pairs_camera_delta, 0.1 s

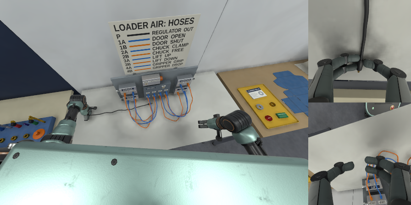R 314 137 621, 0 28 96, -100 -2 1, 22, tips 0 -20 129, 12 19 130, -12 19 130. L -539 107 849, -24 52 82, 16 85 -49, 9, tips 0 16 130, 12 -8 130, -12 -13 131. Base. Camera 790, 0 -50 -86

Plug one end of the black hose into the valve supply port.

R: position x=+0 y=+0 z=+0 grip=+1 thumb thumb_x=+0 thumb_y=-1 thumb_z=+0 index index_x=+0 index_y=+1 index_z=+0 middle middle_x=+0 middle_y=+0 middle_z=+0 | L: position x=+0 y=+2 z=+1 rotation rx=-0.3 ry=+0.0 rz=+0.0 grip=-9 thumb thumb_x=+0 thumb_y=-20 thumb_z=-13 index index_x=+0 index_y=+14 index_z=-9 middle middle_x=+0 middle_y=+16 middle_z=-9 | base forward=+0 left=+0 turn_left=+0.0
